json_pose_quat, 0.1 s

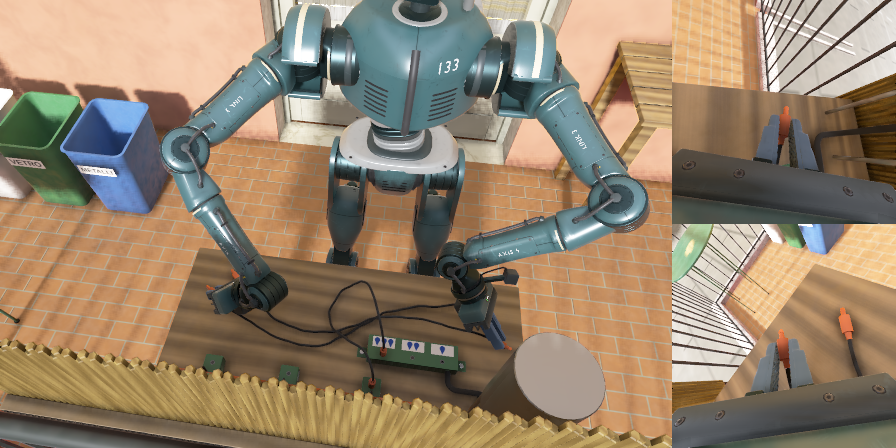R 426 -374 73, -24 -70 -67, -75 57 -33, 13. L 453 244 75, 44 58 -69, 90 -29 33, 13. Base. Camera 881 -37 1043, -57 -8 -82, -14 99 0
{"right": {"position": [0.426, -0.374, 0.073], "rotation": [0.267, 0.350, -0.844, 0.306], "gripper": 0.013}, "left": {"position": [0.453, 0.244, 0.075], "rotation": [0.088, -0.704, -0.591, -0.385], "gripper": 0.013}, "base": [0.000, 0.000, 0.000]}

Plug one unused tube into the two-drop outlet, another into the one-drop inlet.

{"right": {"position": [0.436, -0.373, 0.091], "rotation": [0.170, 0.336, -0.851, 0.365], "gripper": 0.000}, "left": {"position": [0.455, 0.245, 0.093], "rotation": [-0.003, -0.670, -0.632, -0.391], "gripper": 0.000}}
